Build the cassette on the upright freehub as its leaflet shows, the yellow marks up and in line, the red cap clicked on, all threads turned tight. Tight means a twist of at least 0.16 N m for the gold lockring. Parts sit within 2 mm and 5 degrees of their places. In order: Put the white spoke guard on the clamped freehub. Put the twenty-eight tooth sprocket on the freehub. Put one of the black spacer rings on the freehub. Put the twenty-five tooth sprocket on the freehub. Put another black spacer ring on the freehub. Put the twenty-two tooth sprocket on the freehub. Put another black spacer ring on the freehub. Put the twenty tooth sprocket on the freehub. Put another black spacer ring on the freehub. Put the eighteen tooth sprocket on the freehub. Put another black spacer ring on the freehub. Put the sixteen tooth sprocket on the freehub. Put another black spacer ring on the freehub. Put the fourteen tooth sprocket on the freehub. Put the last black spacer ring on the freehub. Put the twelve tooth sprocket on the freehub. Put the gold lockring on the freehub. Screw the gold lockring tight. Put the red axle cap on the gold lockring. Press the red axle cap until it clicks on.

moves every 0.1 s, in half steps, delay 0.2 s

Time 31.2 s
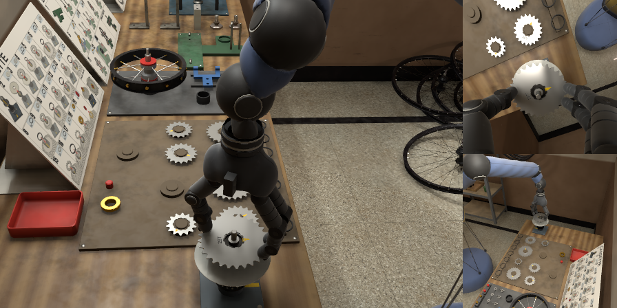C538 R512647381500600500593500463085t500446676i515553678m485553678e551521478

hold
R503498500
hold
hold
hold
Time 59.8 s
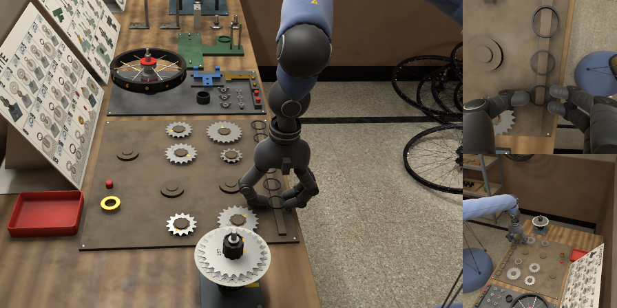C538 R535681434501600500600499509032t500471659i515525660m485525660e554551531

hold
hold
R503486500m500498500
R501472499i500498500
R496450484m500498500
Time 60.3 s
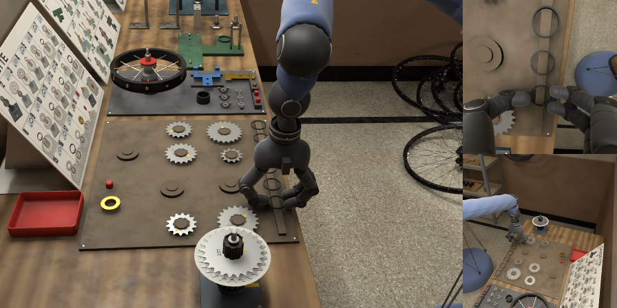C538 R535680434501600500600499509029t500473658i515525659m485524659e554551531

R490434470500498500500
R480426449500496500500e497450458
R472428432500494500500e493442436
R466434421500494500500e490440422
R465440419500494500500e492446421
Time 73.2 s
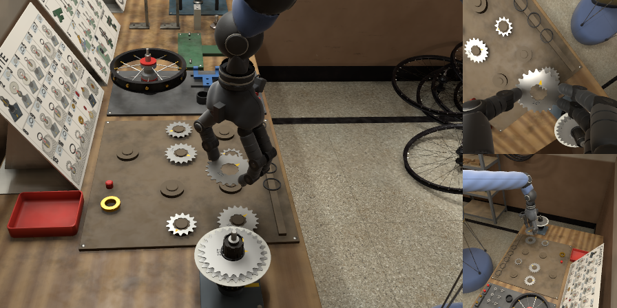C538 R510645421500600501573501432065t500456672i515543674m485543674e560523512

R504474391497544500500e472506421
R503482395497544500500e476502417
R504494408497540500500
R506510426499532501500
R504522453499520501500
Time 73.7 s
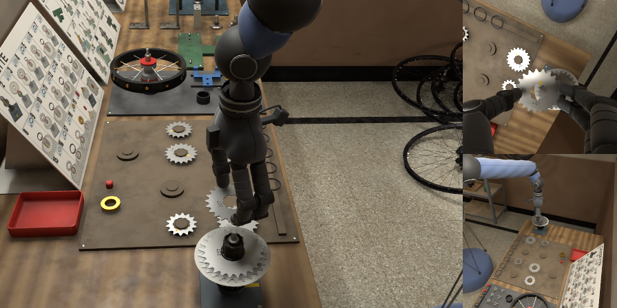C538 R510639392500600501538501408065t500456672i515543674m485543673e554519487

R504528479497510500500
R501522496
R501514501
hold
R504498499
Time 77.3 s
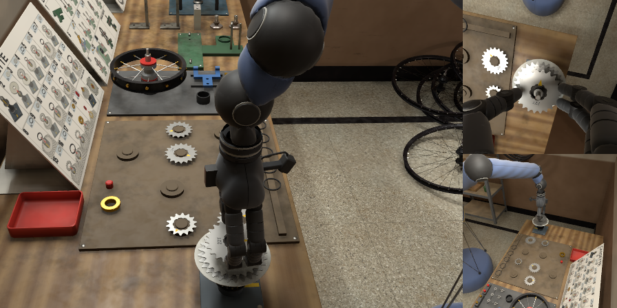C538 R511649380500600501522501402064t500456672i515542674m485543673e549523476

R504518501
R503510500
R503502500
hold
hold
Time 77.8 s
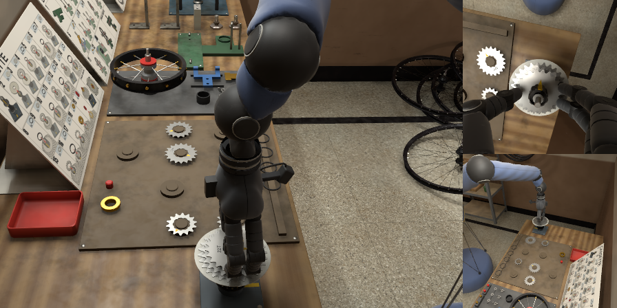C538 R511654380500600501522501402064t500456672i515542674m485543673e548525476

hold
R503498500500498500500t500505499i500497499m500497499
Rt500501500i500500501m500500501
Rt500498503i500502503m500502503
R503494500t500497504i500502504m500502504
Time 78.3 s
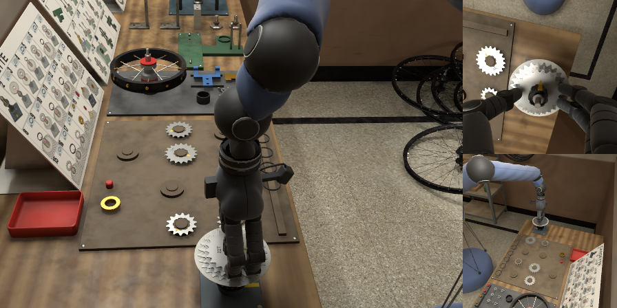C538 R511654380500600501523501403065t500456672i515543674m485543673e548526476

R503486500t500497504
R503474500i500502502m500501502
R503450500499494501500m500501501
R506432503499484501500t500503494i500497494m500496494
R511434517500470500500t500508488i500489482m500488482
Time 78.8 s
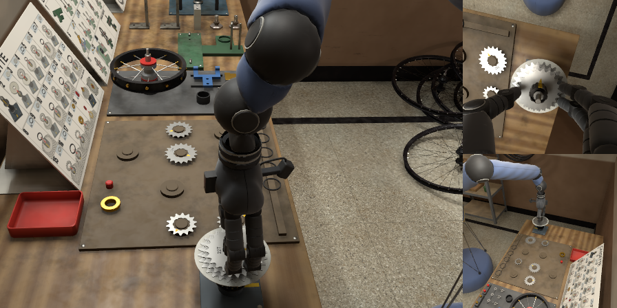C538 R511651380500600501523501403070t500453676i515545678m485545677e548524476

R516450535501460499500t500511483i500489483e518482533
R521474561501456499500t500511487i500490489m500491489e514496559
R530494583500456500500t500507493i500497497m500497497
R535514595500456500500t500504499m500499500
R537526596501454499500t500497507i500498499m500498499
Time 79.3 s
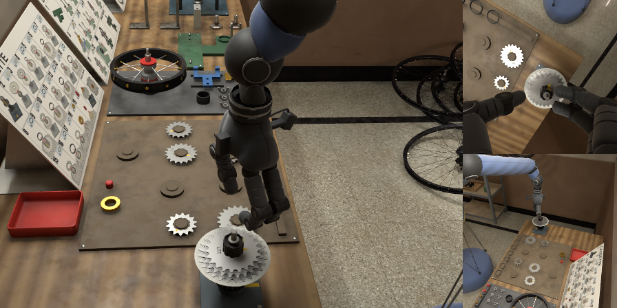C538 R514638391500600500554500416044t500466659i515532660m485532660e555518486

R534536593501454499500t500493506i500499500m500498500
R534542591503454500500t500499499m500499500
R535546592503454500500i500498500m500499500
R534546591501454499500t500503495i500499500
R532548589501456499500t500500499m500499500e510566589
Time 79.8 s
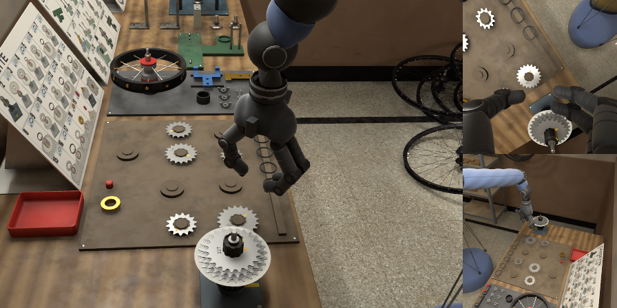C538 R523648417500600500585500447044t500465662i515531660m485530660e559524512

R532550589500454500500t500502499m500500501e517564585
R532556583501454501500e527530566
R531560576503456500500e525518551
R525560559503460500500
R517556540503468500500m500500499
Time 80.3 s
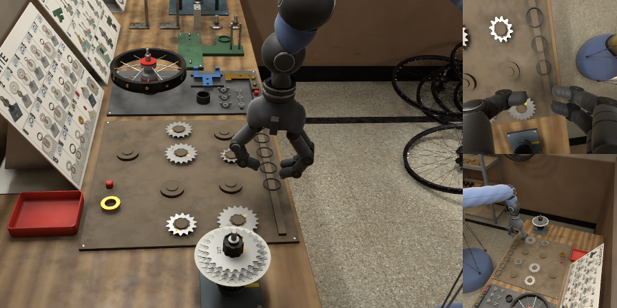C538 R531663441500600499599500488040t500468659i515530660m485530661e565538536

R508544520503480500500
R503532508500492500500
R503518503500498500500
R503508500
hold
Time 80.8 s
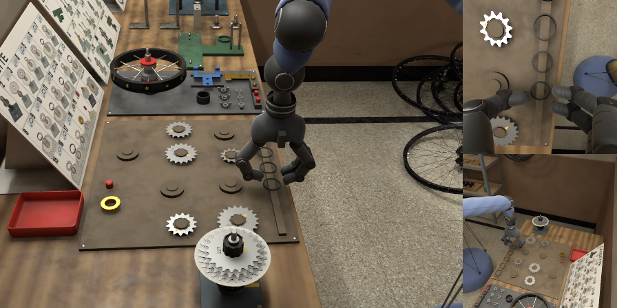C538 R534676448501600500600499509039t500468659i515530660m485530660e565545542

hold
hold
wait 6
R504508501
R504518501
R503516500
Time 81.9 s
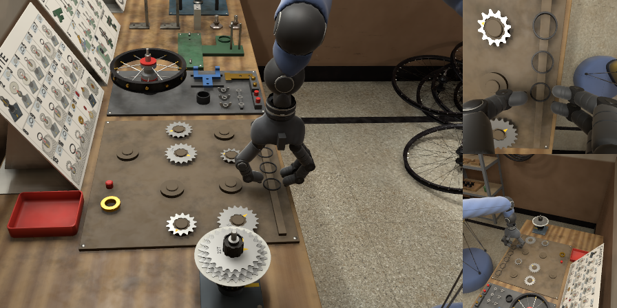C538 R534677448501600500600499508040t500468659i515530660m485530660e565546542

R503508500
R503502500
hold
hold
Rt500504500i500496500m500496500
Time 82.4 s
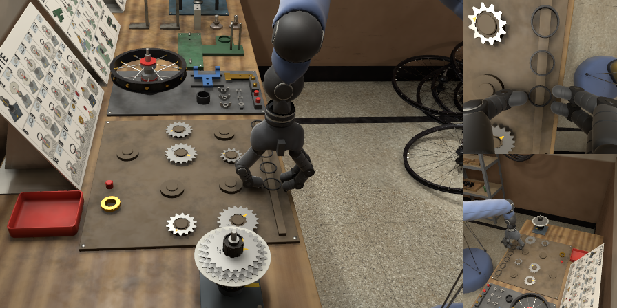C538 R534681448501600500600499508040t500468659i515530660m485530660e563548542

Rt500505500i500495500
Rt500505500i500495500m500495500
Rt500503500i500495500m500495500
Rt500498500i500499500m500501500
Rt500500499i500498499m500500499
Rt500502498m500500499
Rt500503499i500497499m500497500
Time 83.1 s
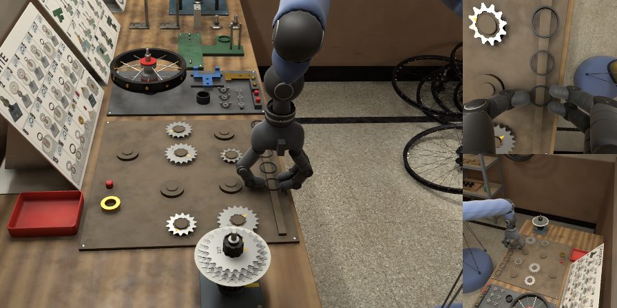C538 R534680448501600500600499508031t500472659i515525661m485525660e564548542

hold
hold
R503486500i500497499
R501472496t500503499m500498499
R497452483m500498499
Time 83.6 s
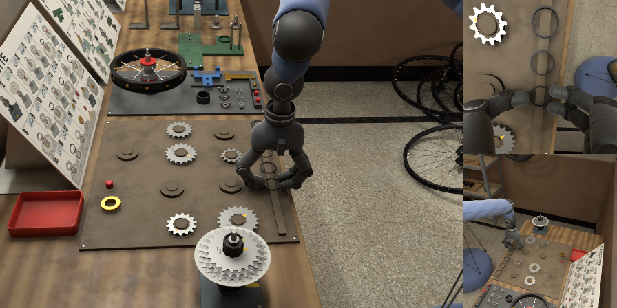C538 R534680448501600500600499508030t500472658i515524660m485525660e564548542

R492436466500498500500t500503499
R483432443500494500500i500497499
R476434425500492500500
R473442414500492500500m500497499
R473450411500494500500
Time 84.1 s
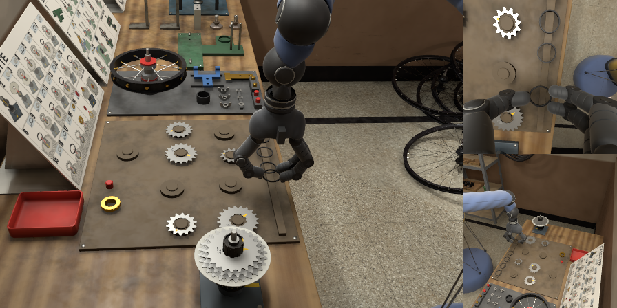C538 R532668441501600500599499510029t500472658i515524660m485524660e564539536

R472452409500494500500
R469452409497494500500
R469452409497492500500i500498500
R469452409497492500500
R470454408499494501500
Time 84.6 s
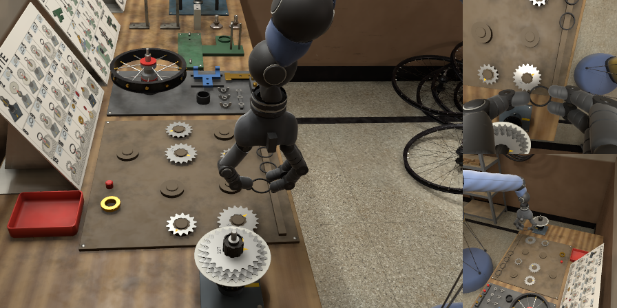C538 R523654417501600501599499517029t500472658i515523660m485524660e559523510

R472458407499494501500
R473468411499492501500e480500424
R475478418497492500500e470522439
R479500436497494500500e472526449
R486520458499496501500e469534466
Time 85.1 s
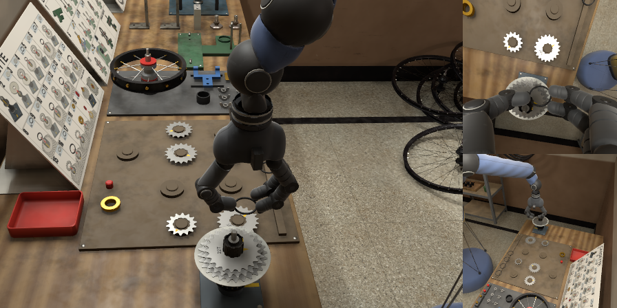C538 R515643391501600501597499524029t500472658i515523660m485524660e557515485

R496528479e466546489
R501528493e473540501
R503518500
R503506500
R504502499
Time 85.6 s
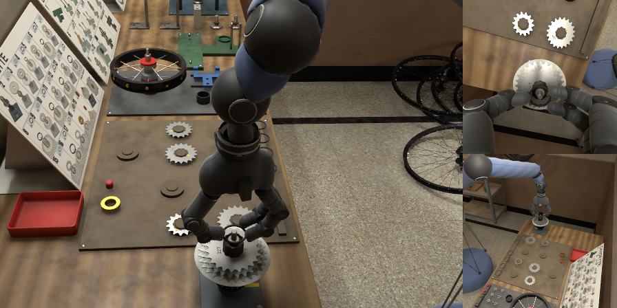C538 R511649381501600501596499527029t500472658i515523660m485524660e549523477

hold
hold
hold
hold
hold
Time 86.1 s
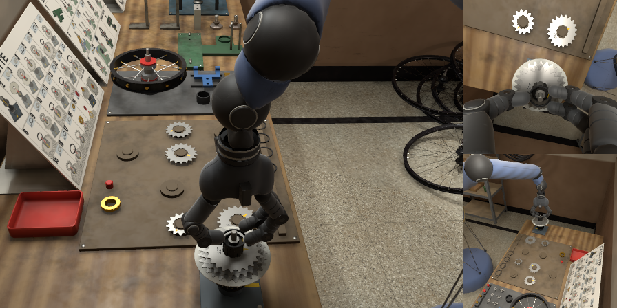C538 R511650381501600500596499527029t500472658i515523660m485524660e549524477

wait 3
R503498500
R503502503
R503504503
R504504501
R503502500
R503500500
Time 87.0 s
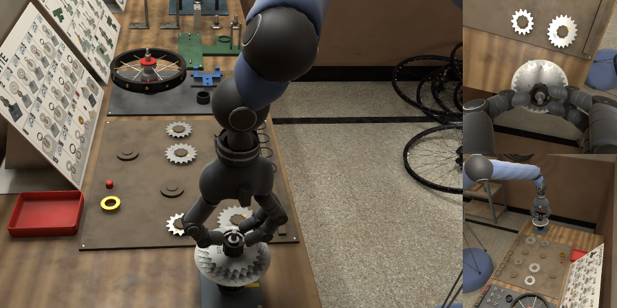C538 R511651381501600500596499527029t500472658i515523660m485524660e549524477

R503502500
R503506500
R503508500
R503508500
R503508500
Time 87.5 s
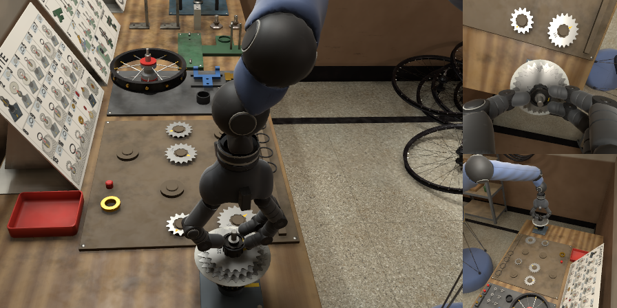C538 R511653381501600500596499527029t500472658i515523660m485524660e548525477

R503508500
R503506500
R504506501
R504506501
R503502500
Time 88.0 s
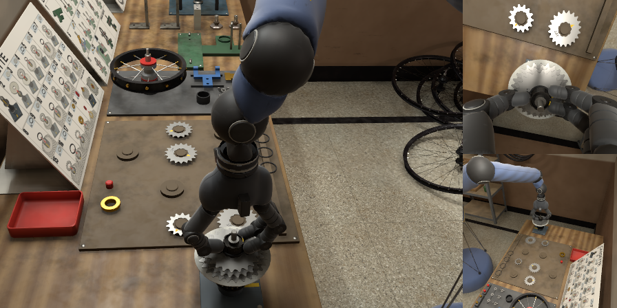C538 R511656381501600500596499527029t500472658i515523660m485524660e547526476

hold
hold
Rt500501500i500499500m500499499
R503496500500498500500t500501500i500499500m500499500
Rt500499500i500501500m500501500
Rt500497500i500503500m500503500
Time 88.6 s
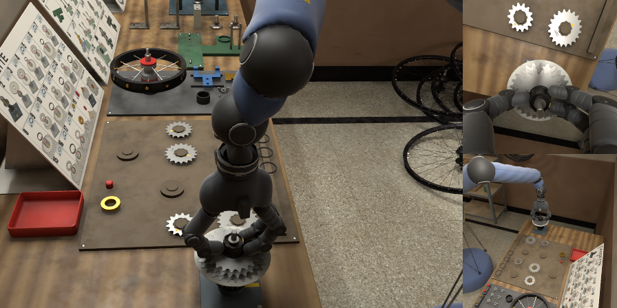C538 R511657381501600500596499527029t500472659i515523660m485524660e547527476

Rt500495500i500505500m500505500
R503494500t500500499i500501500m500501500
R503486500t500494500i500508500m500507500
R503472500t500492506i500515510m500514511
R504448499t500487513i500516513m500515513
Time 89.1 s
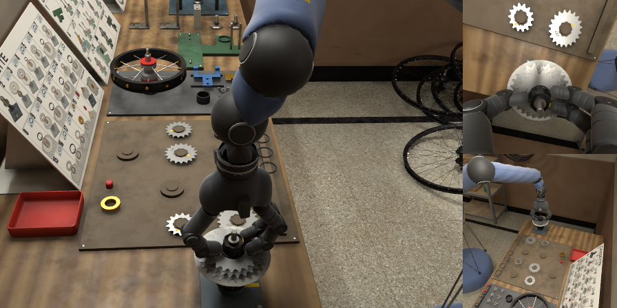C538 R511657381501600500596499528035t500469658i515526660m485527660e547526476

R504430501t500490512
R506430511500496500500t500494507m500504504
R506440525500492500500e516486530
R507464552501492501500t500496502
R511488576501492501500t500500499
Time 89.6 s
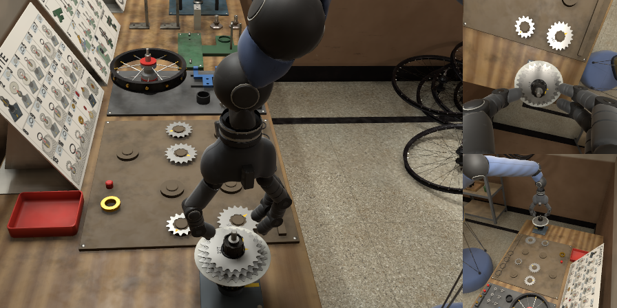C538 R511642383501600500595499530066t500455672i515543673m485543673e552520479

R514514591500492500500
R514534593500492500500
R513554586501492501500
R513568575501492501500e489556565
R511580562501492501500
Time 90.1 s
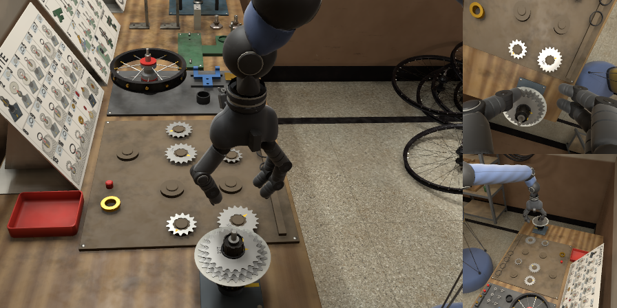C538 R514645405500600499593500537066t500455672i515543673m485543673e555523500

R510582552500492500500
R507574535500494500500
R507564521501494501500
R506546508
R503532503
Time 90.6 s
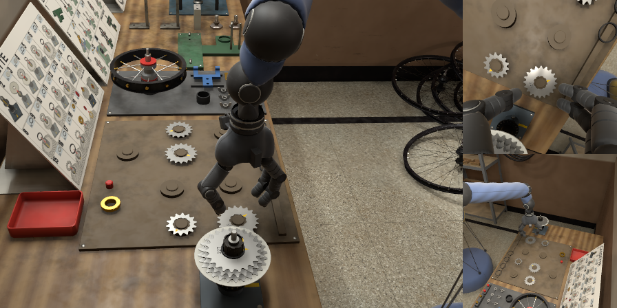C538 R515665419500600499590500543066t500455671i515543673m485543673e552537514

R501518501
R501510501
R503502500
hold
hold
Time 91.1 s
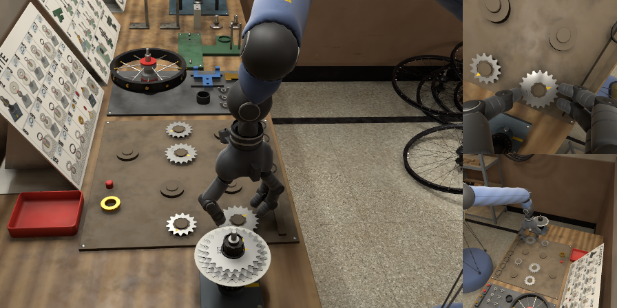C538 R515674420499600500589501545066t500455671i515543673m485543673e550540513

hold
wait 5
R501506501
R501514501
R501514501
R503508500
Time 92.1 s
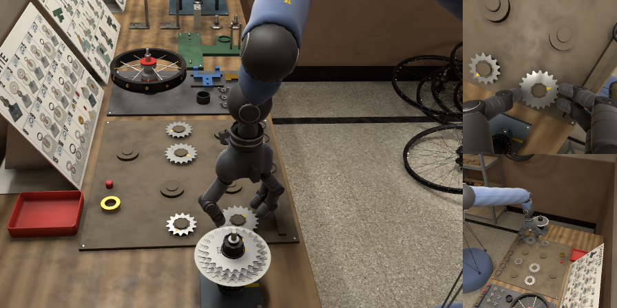C538 R515675420499600500589501545066t500455671i515543673m485543673e550540513

hold
Rt500502497
R503502500t500505495m500499500
R503504500t500505500i500497500m500496500
hold
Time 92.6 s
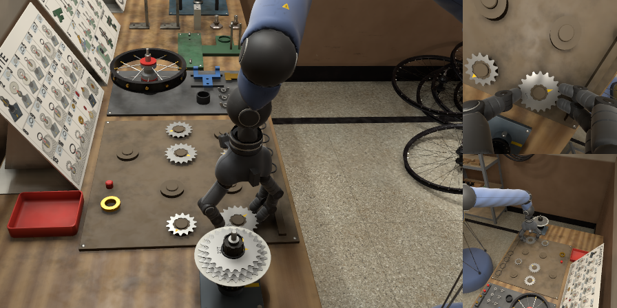C538 R515677420499600500589501545065t500456670i515543673m485543673e549541512

Rt500502502
Ri500497500
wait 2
R504500501
hold
R503498500
Rt500503499i500496499m500497499
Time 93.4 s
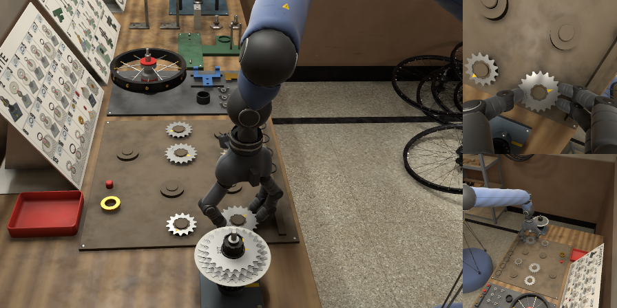C538 R515677420499600500589501545061t500459670i515543673m485542673e549541512

hold
Rt500504499i500495499m500496499
Rt500505499i500495499m500496499
R504500501t500506499m500495499
R503498503t500507498i500495499
R503488503
R503474500m500495499
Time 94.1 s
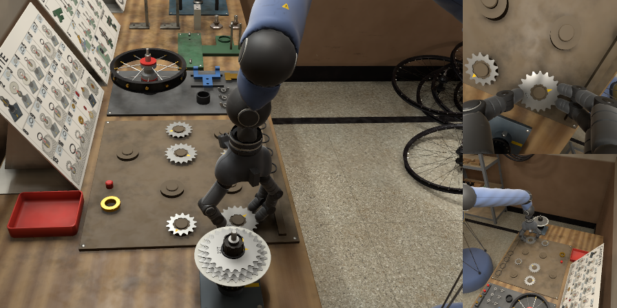C538 R515677420499600500589501545059t500459670i515540672m485540672e549541512

R503448494500506500500e507492507
R503426486500514500500
R501412473500524500500
R499406459500532500500
R497410443500536500500
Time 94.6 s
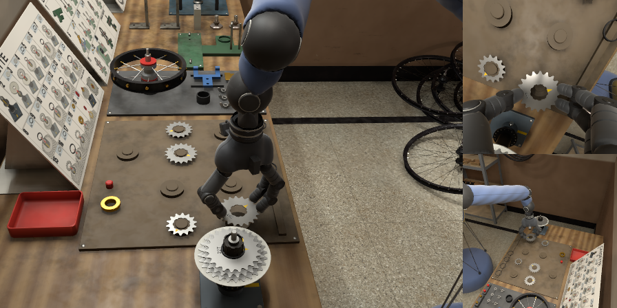C538 R515667419499600500592501540059t500459670i515540672m485540672e551538514

R496418431500536500500
R494430424501536499500
R493440417500538500500
R493458411500538500500
R496478411500536500500e482494417
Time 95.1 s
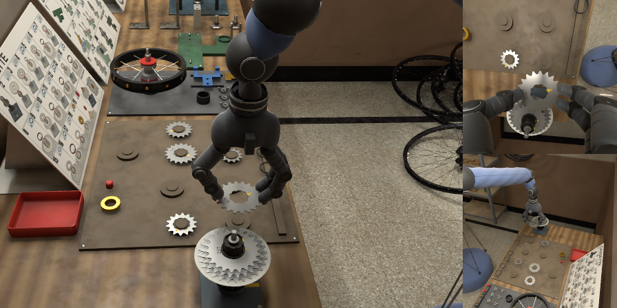C538 R514645403499600500600501508059t500459670i515540672m485540672e554525500

R496502425500528500500
R497522446499520501500
R499526473499512501500
R501524493
R504516499
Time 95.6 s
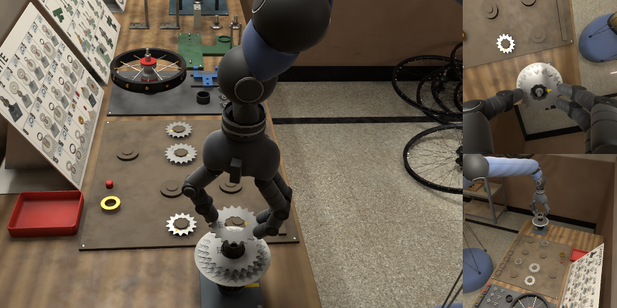C538 R511642382499600501598501479059t500459670i515540672m485540672e550522479

R506508500
R504502501
hold
hold
hold
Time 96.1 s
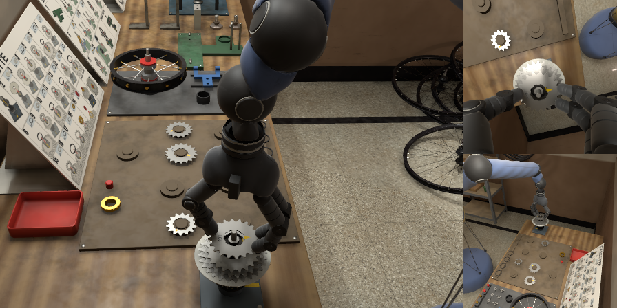C538 R511647381499600501597501477059t500459670i515540672m485540672e549524478

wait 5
R503500500
R503504500
R501504501
R503502500
R503500500
